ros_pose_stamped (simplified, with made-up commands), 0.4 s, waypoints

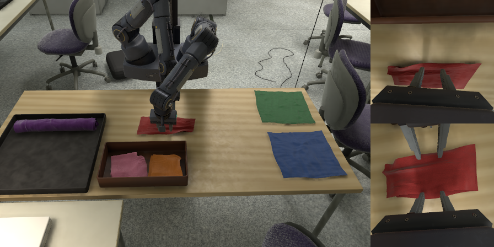R 434 16 32, 29 -3 -96, -8 -100 1, 39. L 541 6 32, -30 3 -95, -9 -100 0, 41. Base. Camera 1501 63 927, -74 3 -67, 2 100 1
right_pose: {position: {x: 0.4336, y: 0.0156, z: 0.0316}, orientation: {x: 0.988, y: -0.040, z: 0.148, w: 0.009}}
right_gripper: {position: 0.0391}
left_pose: {position: {x: 0.5413, y: 0.0057, z: 0.0325}, orientation: {x: -0.988, y: 0.044, z: 0.151, w: 0.007}}
left_gripper: {position: 0.0410}
base: {forward: 0.0000, left: 0.0000, turn_left: 0.000}

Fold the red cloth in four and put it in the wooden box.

right_pose: {position: {x: 0.4336, y: 0.0155, z: 0.0152}, orientation: {x: 0.988, y: -0.042, z: 0.148, w: 0.008}}
left_pose: {position: {x: 0.5408, y: 0.0057, z: 0.0150}, orientation: {x: -0.988, y: 0.045, z: 0.150, w: 0.007}}
base: {forward: 0.0000, left: 0.0001, turn_left: 0.000}
